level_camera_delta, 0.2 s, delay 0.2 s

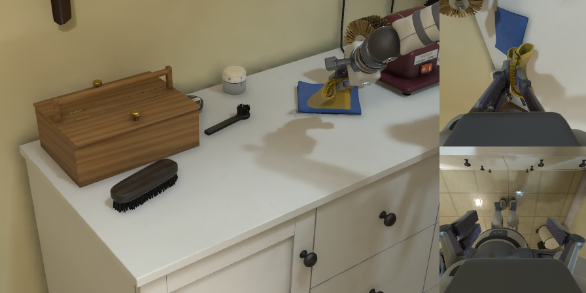R 673 550 1312, 0 100 0, 82 0 57, 120. L 270 676 1425, -21 67 71, 10 74 -67, 9. Camera 814, 0 51 86, 100 1 0

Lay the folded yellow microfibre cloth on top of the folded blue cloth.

R500500500500500500501 L519506603504516506491
